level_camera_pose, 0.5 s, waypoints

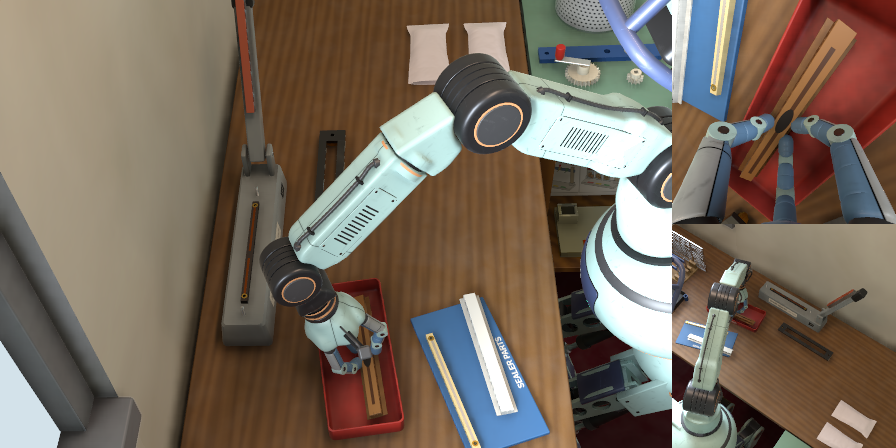R -58 1289 785, 34 94 4, -93 34 -10, 20, tips 0 -21 147, 13 10 145, -12 10 145. Base. Camera 1317, -6 77 63, 100 8 0
R485822446534594504407534490020t500500500i500500500m500500500 B500500500

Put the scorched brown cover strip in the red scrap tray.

R486824446534594504407534490005t500506498i497496498m503496498
